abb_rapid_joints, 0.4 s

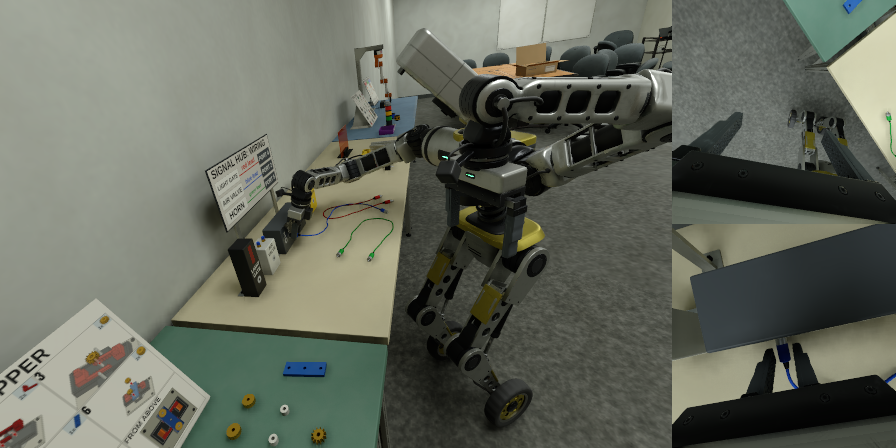R joints 59 43 -52 91 48 -98 70, 544 -303 52, 27 -20 -94, -60 -80 -1, 25. L joints -12 126 29 96 126 -99 22, 374 369 306, 0 0 -100, 0 -100 0, 110. Torso joints 353. Base. Camera 737 717 599, -29 -84 -46, -91 39 -14
T_ROB_R: MoveAbsJ [59.3,43.3,-51.9,90.7,48.5,-98.4,69.7], vmax, fine, tool0;
T_ROB_R: g_MoveTo 24.9;
T_ROB_L: MoveAbsJ [-12.1,125.6,29.3,95.8,126.4,-98.6,21.7], vmax, fine, tool0;
T_ROB_L: g_MoveTo 110.0;
Set_torso [353.1];
Set_base [0.0,0.0,0.0];

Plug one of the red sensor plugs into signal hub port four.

T_ROB_R: MoveAbsJ [60.3,43.7,-51.1,92.6,49.4,-100.9,70.4], vmax, fine, tool0;
